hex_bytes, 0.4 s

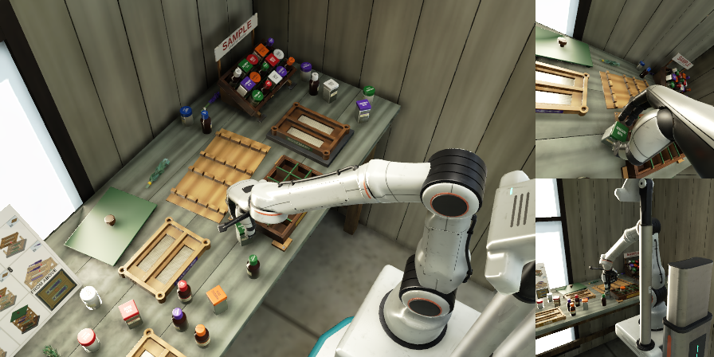R -75 1202 796, 0 100 0, -40 0 92, 47, tips 21 33 176, 34 101 178, 9 101 178, -14 57 93, -31 56 85. Base. Camera 1288, -1 78 62, 100 1 0

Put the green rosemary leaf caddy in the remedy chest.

80080085C8077FA7FFA85800800800800800800800800800800800800800800800800800800
